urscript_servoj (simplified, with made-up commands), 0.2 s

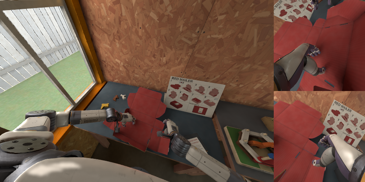R joints 20 42 -68 119 -11 -63 88, 433 -89 92, 18 25 -95, 98 -7 17, 65, tips 15 7 125, 21 87 125, 4 87 125, -12 87 121, -28 89 109. L joints 31 54 -75 102 49 -28 0, 420 178 17, 1 0 -100, -60 80 -1, 56, tips 15 -14 124, 21 -85 125, 4 -85 125, -12 -87 122, -28 -89 109. Torso joints 835. Camera 124 21 749, 67 20 -72, 28 -96 0
right: servoj([0.3534, 0.7244, -1.1880, 2.0772, -0.1906, -1.1048, 1.5431])
right: rq_move(82)
right: set_thumb([0.015, 0.007, 0.125])
right: set_index([0.021, 0.087, 0.125])
right: set_middle([0.004, 0.087, 0.125])
right: set_ring([-0.012, 0.087, 0.121])
right: set_little([-0.028, 0.089, 0.109])
left: servoj([0.5454, 0.9504, -1.3087, 1.7872, 0.8530, -0.4881, -0.0086])
left: rq_move(105)
left: set_thumb([0.015, -0.014, 0.124])
left: set_index([0.021, -0.085, 0.125])
left: set_middle([0.004, -0.085, 0.125])
left: set_ring([-0.012, -0.087, 0.122])
left: set_little([-0.028, -0.089, 0.109])
set_torso([0.835])

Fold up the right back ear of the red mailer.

right: servoj([0.4794, 0.7655, -1.1472, 1.9340, 0.2162, -0.9293, 1.4708])
right: set_middle([0.004, 0.086, 0.126])
left: servoj([0.5351, 0.9425, -1.3213, 1.7546, 0.8583, -0.4662, -0.0242])
left: rq_move(89)
left: set_thumb([0.015, -0.009, 0.124])
left: set_middle([0.004, -0.086, 0.125])
